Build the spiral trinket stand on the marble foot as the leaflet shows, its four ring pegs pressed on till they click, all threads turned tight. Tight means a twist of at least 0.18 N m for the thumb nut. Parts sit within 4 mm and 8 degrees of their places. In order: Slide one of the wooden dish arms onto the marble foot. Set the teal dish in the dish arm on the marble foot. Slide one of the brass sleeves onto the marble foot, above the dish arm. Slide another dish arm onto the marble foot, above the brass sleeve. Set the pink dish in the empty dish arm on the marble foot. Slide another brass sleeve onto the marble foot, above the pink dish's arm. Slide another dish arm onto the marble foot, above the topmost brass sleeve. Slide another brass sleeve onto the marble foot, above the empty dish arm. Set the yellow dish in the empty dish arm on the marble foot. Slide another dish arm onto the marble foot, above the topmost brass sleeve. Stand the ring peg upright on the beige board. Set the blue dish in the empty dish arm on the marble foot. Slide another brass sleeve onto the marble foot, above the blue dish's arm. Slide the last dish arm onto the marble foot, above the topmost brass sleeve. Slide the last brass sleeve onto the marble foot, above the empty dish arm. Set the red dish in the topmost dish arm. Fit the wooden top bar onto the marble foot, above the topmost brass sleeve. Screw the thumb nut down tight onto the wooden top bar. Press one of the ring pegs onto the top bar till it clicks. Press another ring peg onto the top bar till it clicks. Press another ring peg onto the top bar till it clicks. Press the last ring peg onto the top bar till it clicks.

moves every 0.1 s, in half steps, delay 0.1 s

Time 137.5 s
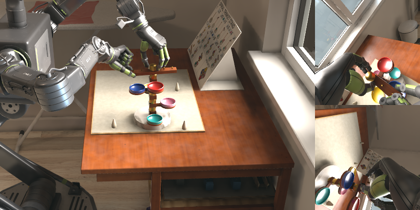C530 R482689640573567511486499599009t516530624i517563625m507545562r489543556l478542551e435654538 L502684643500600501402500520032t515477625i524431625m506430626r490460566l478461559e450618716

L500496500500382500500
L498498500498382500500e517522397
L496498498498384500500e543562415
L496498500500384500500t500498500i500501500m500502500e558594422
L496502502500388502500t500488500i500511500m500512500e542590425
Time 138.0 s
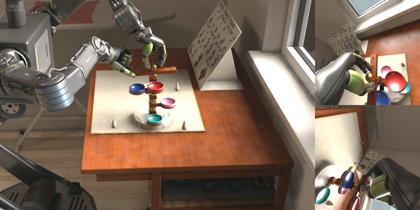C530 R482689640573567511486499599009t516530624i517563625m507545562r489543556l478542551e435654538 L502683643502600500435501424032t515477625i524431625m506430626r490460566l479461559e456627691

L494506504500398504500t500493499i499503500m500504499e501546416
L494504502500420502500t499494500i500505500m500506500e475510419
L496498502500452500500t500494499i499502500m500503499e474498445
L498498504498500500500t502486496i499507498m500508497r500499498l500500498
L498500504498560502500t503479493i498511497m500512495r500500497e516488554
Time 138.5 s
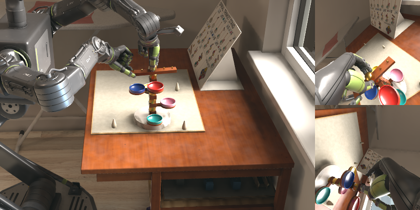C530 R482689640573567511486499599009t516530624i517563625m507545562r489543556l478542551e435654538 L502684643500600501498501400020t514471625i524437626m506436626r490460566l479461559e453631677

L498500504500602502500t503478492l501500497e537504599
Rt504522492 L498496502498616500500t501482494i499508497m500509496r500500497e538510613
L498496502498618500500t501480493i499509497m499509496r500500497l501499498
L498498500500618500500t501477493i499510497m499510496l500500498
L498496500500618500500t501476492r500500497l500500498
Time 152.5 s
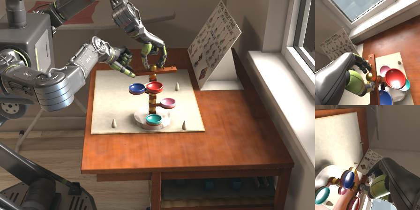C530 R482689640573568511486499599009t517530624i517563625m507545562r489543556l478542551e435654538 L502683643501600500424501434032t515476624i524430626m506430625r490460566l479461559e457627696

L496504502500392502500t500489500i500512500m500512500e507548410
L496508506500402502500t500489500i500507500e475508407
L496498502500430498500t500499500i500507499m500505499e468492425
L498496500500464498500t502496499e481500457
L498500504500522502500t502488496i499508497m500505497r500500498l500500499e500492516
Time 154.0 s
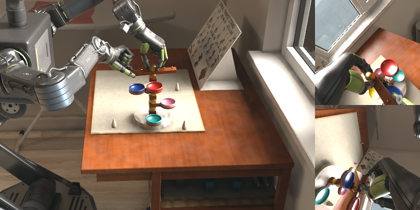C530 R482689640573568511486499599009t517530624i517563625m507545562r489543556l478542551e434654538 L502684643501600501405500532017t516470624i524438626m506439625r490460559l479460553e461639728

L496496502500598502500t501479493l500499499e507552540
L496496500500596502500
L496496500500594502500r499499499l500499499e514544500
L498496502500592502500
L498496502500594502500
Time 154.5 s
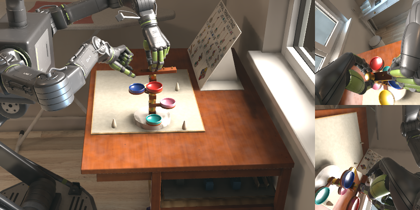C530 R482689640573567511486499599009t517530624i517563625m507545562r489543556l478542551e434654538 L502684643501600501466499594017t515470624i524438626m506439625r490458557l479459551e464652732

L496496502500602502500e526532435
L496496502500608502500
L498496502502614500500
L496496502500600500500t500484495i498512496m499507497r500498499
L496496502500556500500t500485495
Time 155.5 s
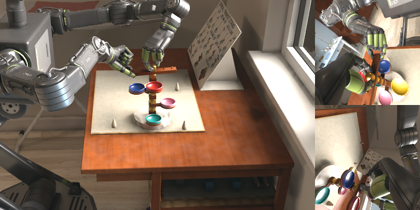C530 R482689640573567511486499599009t517530624i517563625m507545562r489543556l478542551e434654538 L502685643500600500569500572017t514471624i525439626m506438625r490457556l478459551e470658706

L498494502500446498500t501501500i499497500m499498500
L498492504500406498500t501503500i499495500m500496500
L496494504498390500500t501505499i500491499m500493499r500501501l500501501e479488609
L496496502498392500500m500493499r500501502l501503503
L498500500498398500500t501502500i500496500r500502506l500502505e470452565
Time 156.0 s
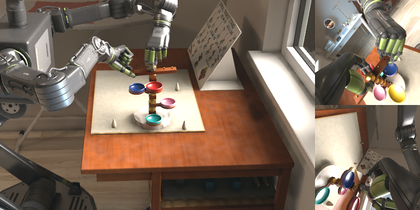C530 R482689640573567511486499599009t517530624i517563625m507545562r489543556l478542551e434654538 L501684643500600502499498600030t514476624i524430625m506432625r490457557l478460552e466654728

L498500498498402500500m500498500r500501504
L498498500498404500500i500501500r500502506l500500503
L498498500498406500500i500501500r500501505l500499503
L498498500498406498500e479434477
L498498500500402500500l501500502
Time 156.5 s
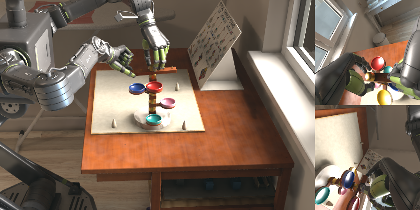C530 R482689640573567511486499599009t517530624i517563625m507545562r489543556l478542551e434654538 L502684643500600501428500570032t515476624i524430625m506429625r490460564l478461557e459638731

L498496500500396500500r500500501
L498496498500390500500l501500501e491446412
L498498500500386500500l500500501
L498498500500382500500e493470388
L498500500500382500500
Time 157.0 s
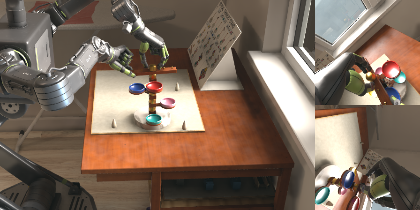C530 R482689640573567511486499599009t517530624i517563625m507545562r489543556l478542551e435654538 L502683643500600500402500479032t515476624i524430626m506429625r490460566l479461559e457625709

L498498500500382500500
L496498500500382500500t500499500i500502500e519554401
L496500500500388500500t500488500i500512500m501511501e515558409
L496506504500398502500e485522408
L496502502500422500500t500493500i500506500m500510500e467494419
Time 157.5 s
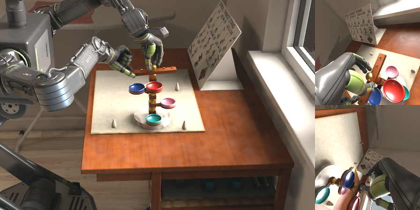C530 R482690640573568511486499599009t517530624i517563625m507545562r489543556l478542551e435654538 L502684643500600500471500404022t515472625i524436626m506434626r490460566l478461559e457632683

L496496502500452500500t501497499i499503499m500501499e474494445
L496498502500504500500t502489497i498506498m499505497r500500499l501500499e494492496
L498500504500566502500t503480493i498511496m499508495r500500497l501500497e518490559
L496498504500606502500t503475491i497514495m499511495e535502603
L498496502498618500500t502476491r500500497
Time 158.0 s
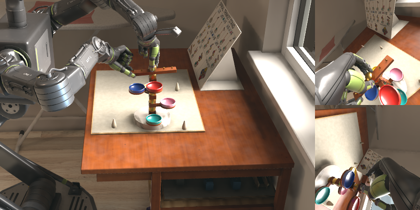C530 R482689640573567511486499599009t517530624i517563625m507545562r489543556l478542551e435654538 L501684643500600501468501405017t516470625i524438626m506438625r490460564l479461557e458631688

L498496502498620500500r500500497l500500498
L498496500500620500500t500477492l500500498
L498496500500620500500r500500497l500499498
L498496502498620500500
L496496502498616500500i498514495r500499497l500499498
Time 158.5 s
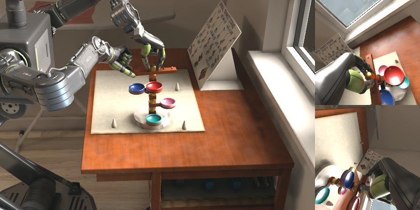C530 R482689640573567511486499599009t517530624i517563625m507545562r489543556l478542551e434654538 L502684643500600501401500485016t515470624i524438626m505438625r490460560l479460554e460633717

L496496502500612500500
L496496502500608500500
L498496502498602502500r500499498l500499498
L498496502498596502500
L498496502500594502500e512544506
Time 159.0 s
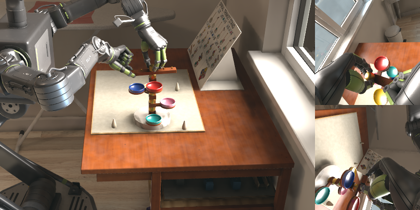C530 R482689640573567511486499599009t517530624i517563625m507545562r489543556l478542551e434654538 L501684643501600501439500579016t515469624i524438626m505438625r490459557l478459551e462648733

L498496500500592500500t501477492r499499499
L498496500500592502500e521540467
L498496500500598502500
L498496500500606500500
L498496500500614500500e519510397
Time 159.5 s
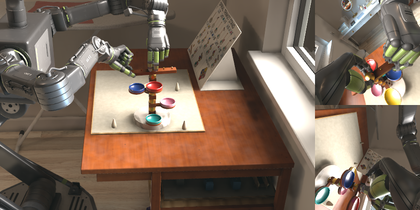C530 R482689640573567511486499599009t517530624i517563625m507545562r489543556l478542551e434654538 L502685643500600501514499599016t515470624i524439626m505438625r490458556l478458551e468658722

L498496500500610500500
L496496500500570500500
L496496500500526500500
L496494502
L496494502502500498500
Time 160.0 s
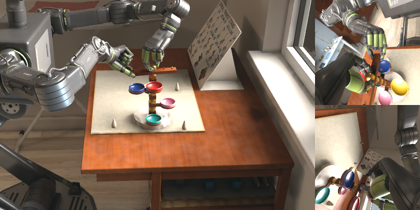C530 R482689640573568511486499599009t517530624i517563625m507545562r489543556l478542551e434654538 L501685643499600500569501572016t514470624i524439625m505439625r490458556l478458551e470657706

Lt500482494i498510497m500507497r500499500
L496494502500496498500t500494498i499503499m500502499r500499500
L498492502500486498500t500501500i500499500m500499500r500501500
L498492502500450500500t501503500i500497500m500497500r500501500
L498492502500412500500t501504500i500495500m500495500e493496590
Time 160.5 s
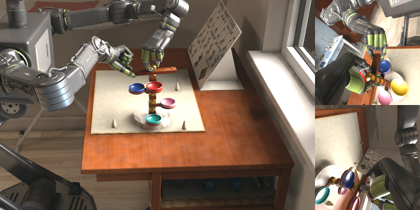C530 R482689640573567511486499599009t517530624i517563625m507545562r489543556l478542551e434654538 L501684643500600501563499578020t514472625i524438626m505437625r490458556l478458551e470658712

L498496504500394500500t501505500i500491500m500493500r500501504l500502504e481486605
L498498502500392498500i500494500m501495500l500501503
L498500500498398498500t500501500r500501507l501502506e472462569
L498500500498404500500e469444547
L498498502498406500500r500500504l500500503
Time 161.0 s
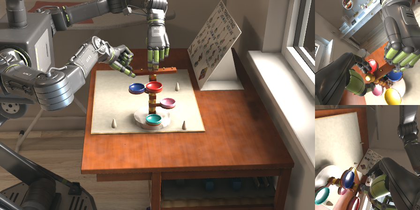C530 R482689640573567511486499599009t517530624i517563625m507545562r489543556l478542551e434654538 L501684643501600501475499597032t515477625i524430626m506431625r490460562l478460556e463649732

L498498502498406500500r500500502l500500502
L498498500498404500500r500500502l500500502
L498498500500402500500e485434456
L498498498500400500500
L500498498500396500500r500500501
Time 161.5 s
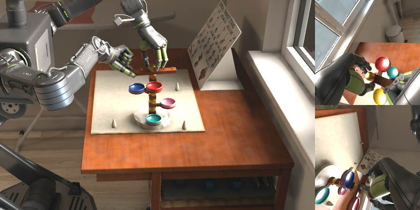C530 R482689640573567511486499599009t517530624i517563625m507545562r489543556l478542551e434654538 L501683643500600501406500534031t515476625i524430626m506431625r490460565l478461559e458632726

L500498500500394500500t500491500i499510500m500508500e491456408
L498498502500400498500t501496499i499503499m500501500
L496500500500416498500t500498500i500503500m500501500
L498502500500444500500t501500500i500502500m500505500
L498502502500484502500t500501500i501500500m500505500
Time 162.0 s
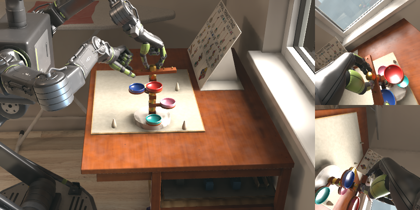C530 R482689640573567511486499599009t517530624i517563625m507545562r489543556l478542551e434654538 L501684643501600501408501460024t515473624i524434625m506433625r490460566l478461559e457626705

L498500504500542502500i500499500m500505500e501502540
L498498504500588502500t500494499i499503499m500501499
L496498502498608500500t501488498i499507499m500503498r500500497l501500498e505528600
L496498500498610500500t501488497m500503498
L496498500500604500500t501488497i499508498m500505498r500500497l501499497
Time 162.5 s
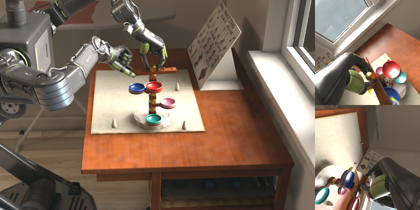C530 R482689640573567511486499599009t517530624i517563625m507545562r489543556l478542551e434654538 L501684643500600500401500517019t515470624i524435626m506437625r490460565l479461558e458631724

L498498500500600500500t501486496i498510497m500507497r500500497e510556560
L498496500500596500500r500500497l501500498
L498496500500594500500r500500497l500500498
L496496500500594500500t500487496r500500497l500500498
L496496500500594500500l500500498
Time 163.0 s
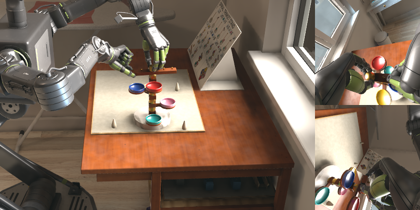C530 R482689640573568511486499599009t517531624i517563625m507545562r489543556l478542551e434654538 L502684643500600501452499588018t516470624i524436626m506437625r490460561l479460555e462647733

L496496500500598500500t500486495i499510497m500507497r500499497l500499498
L496496500500604500500t501487496i499509497l500499498
L496496500500608500500r500499498l500499498
L496496500500610500500t501484495i498510497m500508497r500499498e519506389
L496496502500594498500t501482494i498511497l500499499
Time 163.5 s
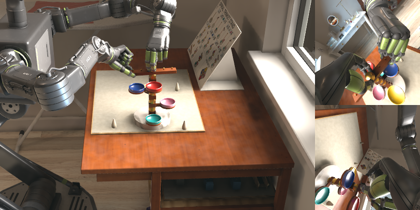C530 R482689640573568511486499599009t517531624i517563625m507545562r489543556l478542551e434654538 L502685643500600501542500591018t515470624i524437625m506438625r490459557l478459552e469657714

L494496502500554498500t502479493i498512496m500509496r499499499
Lr499498499
Li498511496
hold
hold
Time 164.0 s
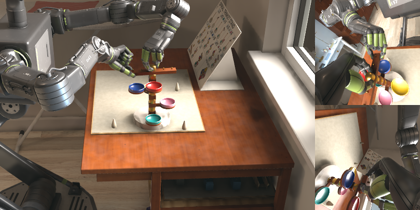C530 R482689640573567511486499599009t517531624i517563625m507545562r489543556l478542551e434654538 L501685643500600500570500572017t515470624i524438625m506438625r490457556l478458551e470657706

L496494502502498498500t501487496i499506498m500505498
L496492502502488498500t500498500i500501500m500501500
L496492502502448498500t500502500i500498500m500498500
L498492504502406498500t500503500i500496500m500496500e489494602
L498494506500388498500t501504500i500492500m500493500r500501501l500501501e479482611
L498496504498388498500t502504500m500492500r500501502l500500503
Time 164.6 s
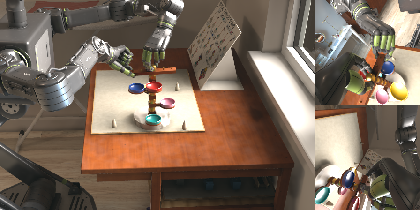C530 R482689640573567511486499599009t517531624i517563625m507545562r489543556l478542551e434654538 L501684643500600502521498598025t514474624i524434625m506434625r490457556l478458551e467655723

L498498502498394498500t501503500i500496500m500495500r500502506l500501504e468450569
L500498500498400500500m500498500r500501504l501502506
L498498500498406500500r500502507e469432521
L498500500498408498500l501501502
L498498500500406498500r500501504l500500502
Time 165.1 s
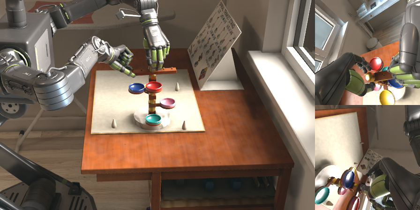C530 R482689640573567511486499599009t517531624i517563625m507545562r489543556l478542551e434654538 L501684643500600501442499582033t515477624i524430625m506429625r490460563l478460558e459640733

L498498500500402500500
L498498500498396500500e486438434
L500498500498390500500r500500501l501500501
L500498500500386500500e489456396
L498498500500384500500l501501501
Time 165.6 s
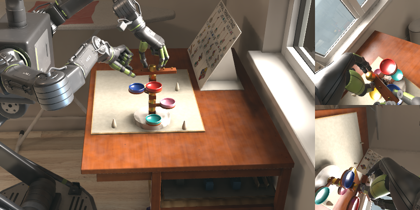C530 R482689640573567511486499599009t517531624i517563625m507545562r489543556l478542551e434654538 L501683643500600500400500501033t515477624i524430625m506429625r490460566l478460559e456625714

L498498500500384500500
L498498500500382500500
L496498500500384500500e523552403
L496500502500390500500
L496506504500400502500e495534414
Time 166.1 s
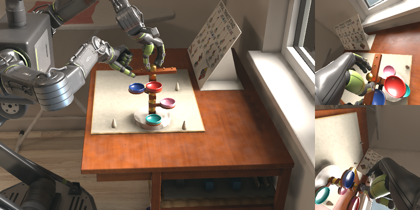C530 R482689640573567511486499599009t517531624i517563625m507545562r489543556l478542551e435654538 L501683643501600500450501413033t515477624i524430625m506429625r490460566l479461560e458631688

L496504502500416502500t500495500i500505500m500504500e471504415
L496500500500446500500e474498441
L498500502498474500500t500495500i500505500m500504500
L498502504t500495500i500505500m500504500
Lt500496500i500505500m500504500
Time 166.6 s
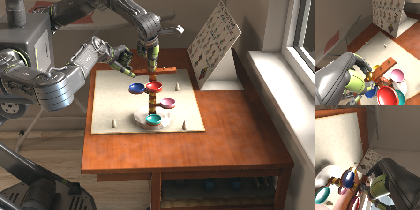C530 R482689640573567511486499599009t516531624i517563625m507545562r489543556l478542551e435654538 L501684643500600500502500400024t515473624i524435625m506433625r490460566l479461560e454632676

Lt500501500i500503500m500504500
Li499500499m500504500
L498500502500512500500m500505500
L500500502500548500500t501490498i499506499m500502499r500500499l500500499e509490538
L500498502500580500500t501480495i499511498m499506497r500500497l500500497e524496573
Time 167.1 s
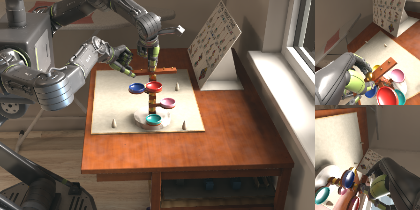C530 R482689640573567511486499599009t516531624i517563625m507545562r489543556l478542551e435654538 L501684643500600501487501401021t515473625i524436625m506438625r490460566l479461560e455631680

L500498502500594500500t502475492i498513496m499509495l501500497e537514591
L500496502500596498500t501479493i498511496m500508496r500500497
L500496502498596498500i498511496r500500497l501499497e507486586
L498496500500596500500i498511496
L498496500500596500500t502477492i498513496m500509496r500500497
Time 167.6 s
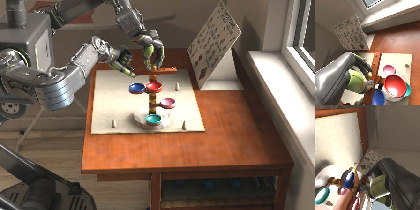C530 R482689640573567511486499599009t516531624i517563625m507545562r489543556l478542551e434654538 L501685643501600500420501440017t515470624i524438625m506439624r490460562l479461556e460630703

L498496500500596500500t501481494i498512497m500508497r500500497l500500498
L498496502500596502500i498512496l500500498
L498496500500596502500r500499497l500500498
L496496500500596500500t502480493l500499498
L496496500500598500500t502481494
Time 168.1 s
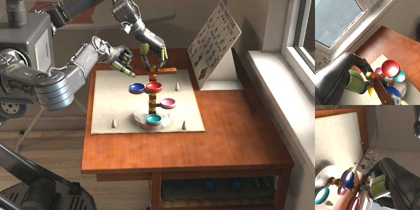C530 R482689640573567511486499599009t517531624i517563625m507545562r489543556l478542551e434654538 L502685643500600501403500524017t515470624i524438626m506438625r490460558l479460553e461638726

L496496500500598500500t502480494r500499499e504548550
L496496500500596502500t502478492i497514495m499510496l500499499
L496496500500596502500t502475490i497516494m499511495r500499499
L496496500500598502500t502474490i497517494m499512495r500499499
L496496500500598500500m500511495r500499499
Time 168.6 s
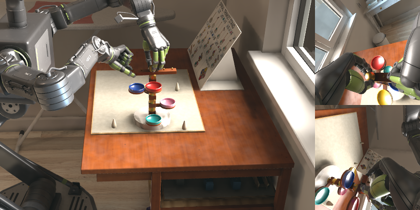C530 R482689640573567511486499599009t517531624i517564625m507545562r489543556l478542551e434654538 L502685643500600501466499594017t516469624i524437626m505438625r490459556l478458551e464653732

L496496500500598500500t501477492i498515495m501510496r499498499
L496496502500598500500t501482494i498513496m501507497e522522433
L496496502500598500500t501481494
L496496502502598500500t502478492i497514495m500509496e513492400
L494496502502586500500t502475491i497516494m500511495
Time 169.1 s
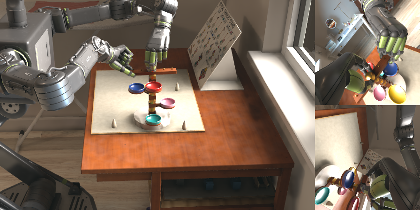C530 R482689640573567511486499599009t517531624i517564625m507545562r489543556l478542551e434654538 L502685643500600500544500590017t515470624i524438626m506438625r490457556l478458551e469658714

Rt503520493 L494496502500550500500t502473490i497517494
hold
Lt502473489i497516494
L496496504502500498500t503473489
Lt502482494i498510496m500507497
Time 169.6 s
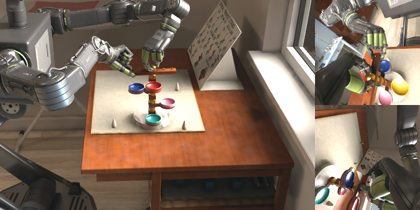C530 R482689640573567511486499599009t517531624i517564625m507545562r489543556l478542551e434654538 L501685643500600500569500572017t515470624i524439626m506439625r490457556l478458551e470657706

L496492504502498498500t500496499i500502499m500502499
L496490504502482498500t500501500i500498500m500498500
L496490504502440498500t500503500i500496500m500496500e496494568
L498490504500402498500t501505500i500492500m500493500r500501501l500500501e487490606
L498496504500386500500t501505500i499492500m500492500r500502504l500501504e479484607
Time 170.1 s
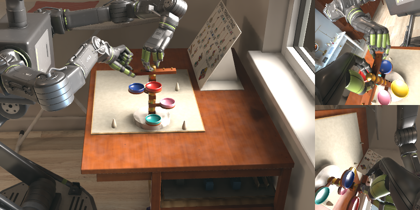C530 R482689640573567511486499599009t516531624i517564625m507545562r489543556l478542551e434654538 L501684643500600501547499588023t514474625i524436625m506436625r490457556l478458551e468656719

L498500502498386500500t501504500i499495500m500495500l500501503e471466591
L498500500498394498500t500501500r500501506l501502505
L498498502498402498500l501500503e469440541
L498498500498408498500t500499500l500500503
L498498500498408498500r500500502l500500502
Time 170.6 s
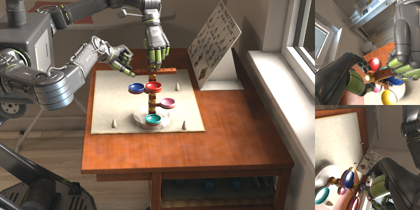C530 R482689640573567511486499599009t517531624i517564625m507545562r489543556l478542551e434654538 L501683643500600501454499589033t515477625i523429625m506430625r490459562l478460556e461643733

L498500500500406500500r500500502
L498498500500400500500r500500502e482434451
L500498500498396500500r500500502l501500501
L500498500498390500500
L500498500500386500500r500501501e491456394
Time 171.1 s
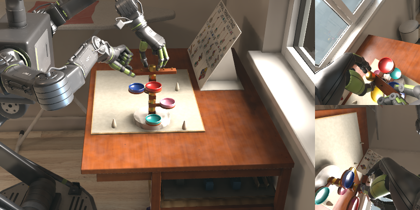C530 R482689640573567511486499599009t516531624i517564625m507545562r489543556l478542551e434654538 L501683643500600500402500518033t515477625i523429625m506430625r490459565l478460558e457628720

L498498500500384500500l500501501
L496496500500382500500
L496498500500382500500e507522392
L496498500500384500500e523560405
L496502502500392502500l501500500e513554414
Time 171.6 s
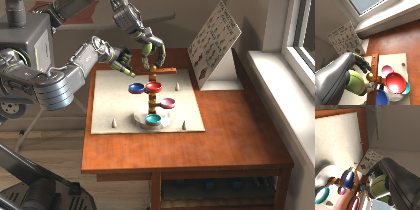C530 R482689640573567511486499599009t516531624i517564625m507545562r489543556l478542551e434654538 L501683643501600500437501422033t515477625i523429625m506430625r490460566l478461560e458630692

L496506504500402502500e483516410
L496502502500422500500t500494500i500505500m500504501e467494419
L498500500500454498500e476496447
Rt504521493 L500500502498480500500i500505500m500505500
Lt500495500i500505500m500506500
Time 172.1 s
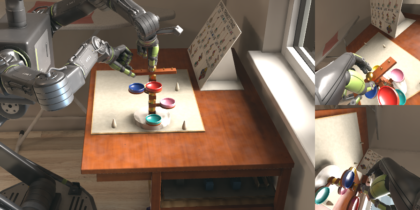C530 R482689640573567511486499599009t516531624i517564625m507545562r489543556l478542551e435654538 L501684643501600501500501400024t515472625i523433626m506433626r490460566l479461560e454632676

L498500504500498500500t500500499i500505500m500506500
Li500506500m500505500
Lt501493498i500502499m500502499
Lt502481495i499506497m499506496r500499498l500499498
L498500500500506500500t503472491i498511496m499510495r500500497l501500497
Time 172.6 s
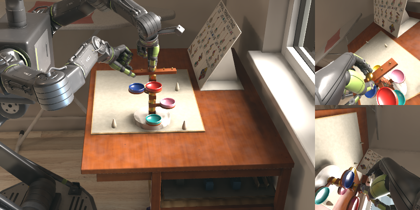C530 R482689640573567511486499599009t517531624i517564625m507545562r489543556l478542551e434654538 L501684643501600501502501400019t515471624i524437625m506438625r490460566l479461559e454632676

L500500502500536500500t503470489i498513495m499512494e507490530
L500498504500572502500i498514495r500500497l501500497e522492567
L500498506500592502500t502473490i498515495r500500497e535508591
L502498504498596500500l500500498
L502496502498596498500r500500497l500500498
